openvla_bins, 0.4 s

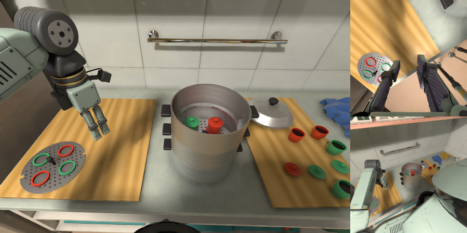R -219 29 458, 0 72 70, 78 44 -45, 36. Base. Camera 560, 0 -72 -69

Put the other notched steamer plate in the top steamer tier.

60 149 152 127 129 127 77 128 128 128
